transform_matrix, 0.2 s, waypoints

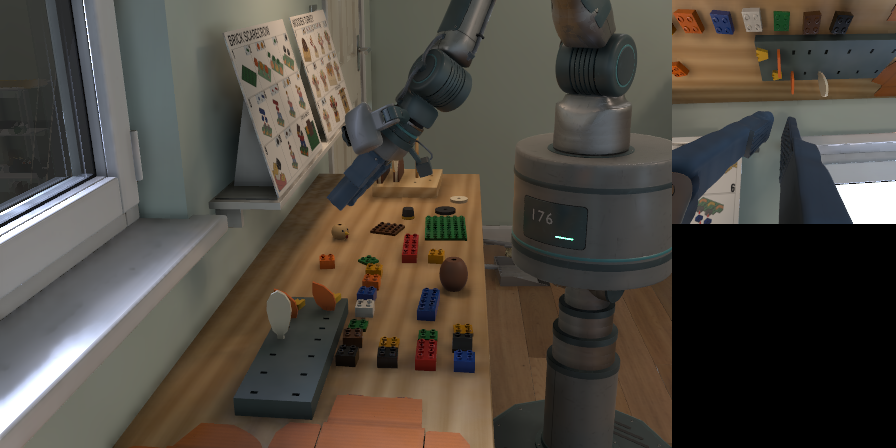R 660 -92 230, 44 -48 -75, 87 43 24, 15. Base. Camera 1433 776 569, -63 -71 -31, -74 67 -4
matrix: -0.212 0.870 0.445 0.660 0.762 0.432 -0.482 -0.092 -0.612 0.237 -0.755 0.230; gripper: 0.015
base: 0.000 0.000 0.000

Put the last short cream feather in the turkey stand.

matrix: -0.296 0.835 0.464 0.703 0.656 0.531 -0.537 -0.069 -0.694 0.146 -0.705 0.200
